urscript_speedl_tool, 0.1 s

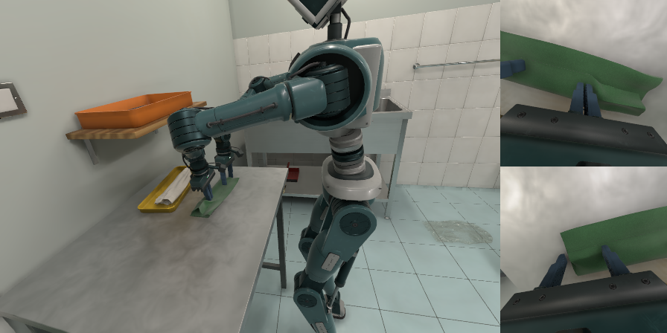R -155 495 950, -2 100 -5, -30 -5 -95, 66. L -215 488 796, 5 99 16, -31 17 -94, 4. Base. Camera 1330, -4 42 91, 99 10 0

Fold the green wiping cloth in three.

speedl(in_tool([0.000, 0.000, 0.000, 0.00, 0.00, 0.00]), a=5) # right
rq_move(102) # right
speedl(in_tool([0.002, 0.030, -0.006, -0.09, -0.01, 0.00]), a=5) # left
rq_move(153) # left
set_base([0.000, 0.000, 0.00])
